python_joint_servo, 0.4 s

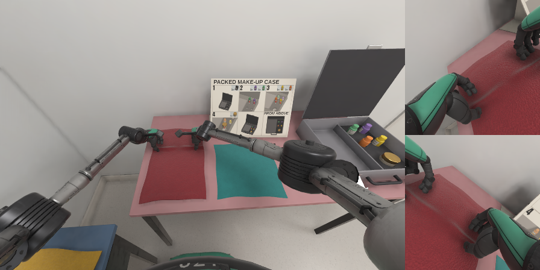R joints 60 9 -85 51 37 -41 56, 607 6 17, 0 10 -99, 99 12 1, 32, tips 15 22 125, 21 67 126, 4 69 124, -12 68 122, -27 69 109. L joints 38 26 -41 64 37 -44 19, 608 190 17, 0 -13 -99, -100 9 -1, 34, tips 16 -20 124, 24 -68 125, 7 -70 125, -10 -40 66, -21 -39 60. Torso joints 354. Base. Head -3 44. Camera 94 -4 613, 70 -4 -72, -5 -100 0
right.servo_j([1.055, 0.154, -1.478, 0.885, 0.646, -0.710, 0.981])
right.gripper.move(0.032)
right.move_thumb(0.015, 0.022, 0.125)
right.move_index(0.021, 0.067, 0.126)
right.move_middle(0.004, 0.069, 0.124)
right.move_ring(-0.012, 0.068, 0.122)
right.move_little(-0.027, 0.069, 0.109)
left.servo_j([0.660, 0.451, -0.713, 1.113, 0.644, -0.773, 0.329])
left.gripper.move(0.034)
left.move_thumb(0.016, -0.020, 0.124)
left.move_index(0.024, -0.068, 0.125)
left.move_middle(0.007, -0.070, 0.125)
left.move_ring(-0.010, -0.040, 0.066)
left.move_little(-0.021, -0.039, 0.060)
torso.move(0.354)
base.move(0.000, 0.000, 0.000)
head.move(-0.052, 0.769)

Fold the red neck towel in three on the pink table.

right.servo_j([1.051, 0.144, -1.478, 0.862, 0.658, -0.704, 0.968])
right.gripper.move(0.018)
right.move_thumb(0.015, 0.030, 0.125)
right.move_index(0.021, 0.059, 0.126)
right.move_middle(0.004, 0.064, 0.126)
right.move_ring(-0.012, 0.060, 0.122)
right.move_little(-0.028, 0.060, 0.109)
left.servo_j([0.663, 0.445, -0.715, 1.094, 0.651, -0.769, 0.320])
left.gripper.move(0.022)
left.move_thumb(0.015, -0.026, 0.124)
left.move_index(0.024, -0.060, 0.125)
left.move_middle(0.007, -0.064, 0.125)
left.move_ring(-0.010, -0.040, 0.067)
head.move(-0.053, 0.768)
